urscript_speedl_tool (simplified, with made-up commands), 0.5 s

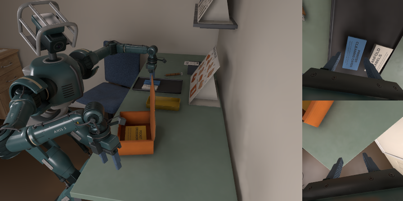R -142 594 591, 18 98 -2, 79 -16 -59, 60. L 9 682 1515, 0 100 -1, -18 -1 -98, 70. Base. Camera 1506, 0 50 87, 100 0 0

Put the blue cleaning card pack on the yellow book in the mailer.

right: speedl(in_tool([0.000, 0.000, 0.000, 0.00, 0.00, 0.00]), a=5)
right: rq_move(116)
left: speedl(in_tool([0.000, 0.000, 0.048, 0.00, 0.00, 0.00]), a=5)
left: rq_move(93)
set_base([0.000, 0.000, 0.000])
